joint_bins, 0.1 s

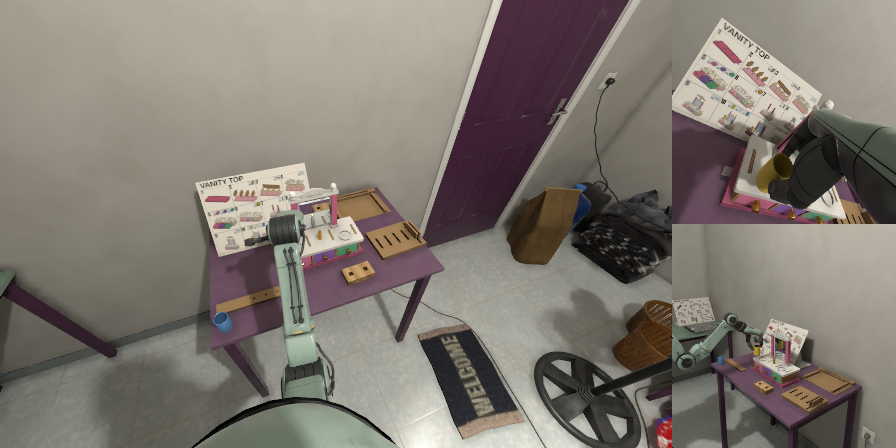R joints 11 23 110 -5 -85 5, 705 -122 179, 18 -6 -98, 93 -30 19, 24, tips 19 26 148, 20 83 150, 8 54 76, -13 51 68. Torso joints 580. Base. Head -23 43. Camera 106 -33 805, 67 -29 -69, -40 -92 0

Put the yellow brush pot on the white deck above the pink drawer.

130 131 120 129 133 127 19 128 128 128 128 128 128 128 128 128 128 128 128 128 128 128 128 128 128
